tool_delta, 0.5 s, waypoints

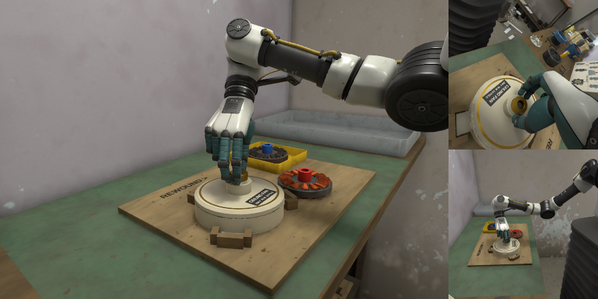R 21 195 510, 0 100 0, -36 0 -93, 39, tips 14 19 124, 24 74 125, 7 73 125, -10 40 66, -21 39 60. Base. Camera 295, -1 29 96, 100 3 0

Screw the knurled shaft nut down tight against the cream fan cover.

R500500500500500500491t501505500i500496500m500496500r500500499l500500500 B500500500
